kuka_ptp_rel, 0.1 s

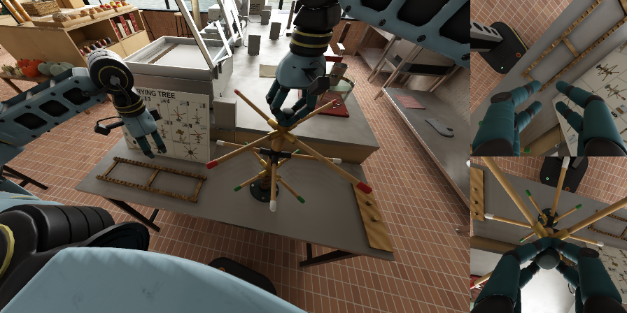R joints 119 6 -92 71 117 -100 -47, 448 34 1142, 0 0 -100, -43 90 0, 0, tips 21 -3 127, 19 8 130, -19 13 131, -19 -15 131. L joints 111 97 -95 129 -82 104 88, 330 378 1012, 0 0 -100, 57 82 0, 21, tips 18 18 131, 19 -19 131, -19 -19 131, -19 19 131. Torso joints 674. Base. Camera 123 32 1368, 58 23 -78, 37 -93 0

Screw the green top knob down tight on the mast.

R: PTP_REL {A1 0.68, A2 0.13, A3 -0.98, A4 0.17, A5 0.89, A6 0.67, A7 11.22}
L: PTP_REL {A1 0.01, A2 -0.05, A3 0.01, A4 0.04, A5 0.02, A6 0.01, A7 0.10}
